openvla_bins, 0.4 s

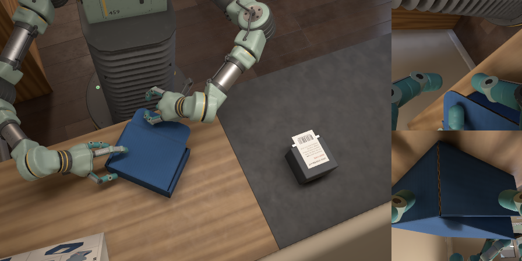R -249 83 1151, 71 -1 70, 5 -100 -7, 97, tips 0 -57 147, 49 29 147, -48 28 147. L -136 -77 1182, -66 -7 75, 75 5 66, 37, tips 0 26 147, 22 -13 146, -23 -14 147. Base. Camera 2024, 6 -39 -92

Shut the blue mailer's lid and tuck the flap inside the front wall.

128 128 128 128 128 128 174 128 128 128 128 128 128 128 128 128 128 128 128 128 128 128 69 128 128 128 128 128 128 128 128 128 128 128 128
